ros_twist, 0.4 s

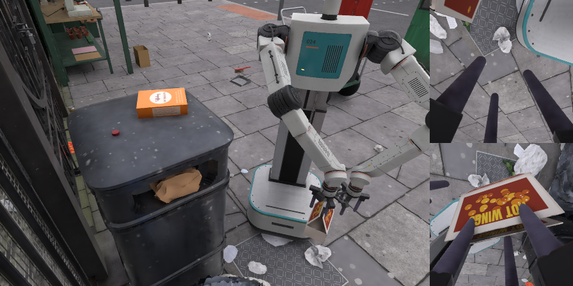R 428 126 603, 1 0 -100, 97 22 1, 74. L 297 280 508, 0 0 -100, -87 -50 0, 80. Camera 1343 -165 1623, -77 -20 -60, -26 97 0

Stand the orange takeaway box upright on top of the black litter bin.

right_twist: {linear: {x: 0.022, y: -0.036, z: 0.148}, angular: {x: 0.00, y: 0.01, z: -0.20}}
right_gripper: {position: 0.071}
left_twist: {linear: {x: -0.002, y: 0.001, z: 0.000}, angular: {x: 0.00, y: 0.00, z: 0.00}}
left_gripper: {position: 0.112}
